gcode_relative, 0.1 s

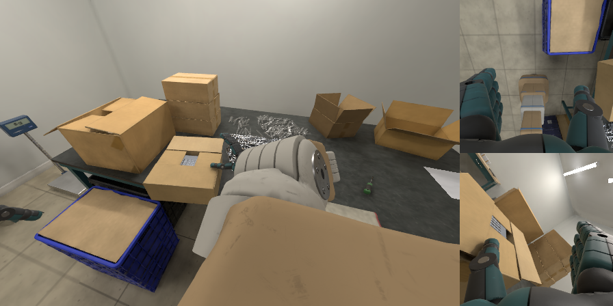R 276 -718 252, 96 -20 20, -27 -47 84, 156, tips 0 -96 180, 43 93 184, 14 93 184, -14 93 184, -43 93 184. L 636 -53 384, 0 0 -100, 0 -100 0, 156, tips 0 97 180, 43 -93 183, 14 -93 183, -14 -93 183, -43 -93 183. Camera 41 -89 790, 21 -74 -64, -96 -28 0

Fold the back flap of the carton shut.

T1 G91 G1 X-11.2 Y-20.0 Z0.4 A0.9 B0.9 C-1.7 S156.4
